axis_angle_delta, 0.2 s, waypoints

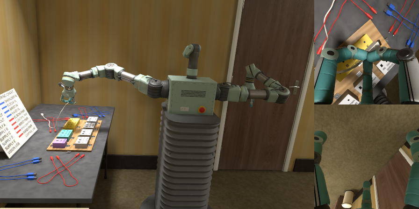R 232 -473 274, 0 0 -100, 100 0 0, 142, tips 0 -82 147, 71 41 147, -71 41 147. L 313 804 191, 51 14 -85, 86 -15 49, 2, tips 0 8 130, 8 -2 133, -9 -3 132. Base. Camera -1480 360 719, 96 -10 -27, -9 -99 7

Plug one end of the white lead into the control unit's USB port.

right position: 0.0 0.0 0.0; rotation: -0.10 0.98 0.16 0.1
left position: -2.4 -0.1 -0.1; rotation: 0.42 0.17 -0.89 14.9; gripper: 0.0; thumb: 0.0 -0.3 -0.2; index: -1.1 0.4 -0.7; middle: 1.0 0.3 -0.7
base: 0.0 0.0 0.0
